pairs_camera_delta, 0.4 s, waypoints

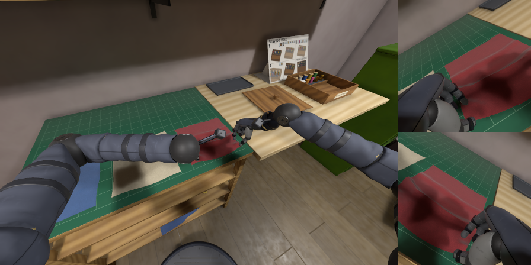R 169 34 612, -19 77 61, -49 -62 61, 12, tips 15 28 125, 15 66 125, 7 44 74, -10 40 65, -22 39 59. L -15 86 559, 21 63 75, 34 67 -66, 12, tips 15 -28 124, 15 -66 126, 7 -44 74, -10 -40 66, -21 -40 59. Base. Head 0 45. Camera 1306, 0 -71 -71

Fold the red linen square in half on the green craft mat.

R: position x=-20 y=-21 z=+21 grip=+11 thumb thumb_x=+0 thumb_y=-6 thumb_z=+0 index index_x=+0 index_y=+7 index_z=+0 middle middle_x=+0 middle_y=+0 middle_z=+1 ring ring_x=+0 ring_y=+0 ring_z=+1 little little_x=+0 little_y=+0 little_z=+0 | L: position x=-10 y=-21 z=+21 rotation rx=-0.2 ry=-0.1 rz=-0.3 grip=+12 thumb thumb_x=+0 thumb_y=+7 thumb_z=+0 index index_x=+0 index_y=-7 index_z=+0 middle middle_x=+0 middle_y=+0 middle_z=+0 ring ring_x=+0 ring_y=+0 ring_z=+0 little little_x=+0 little_y=+1 little_z=+1 | base forward=+0 left=+0 turn_left=+0.1 | head pan=+0.1 tilt=+0.0
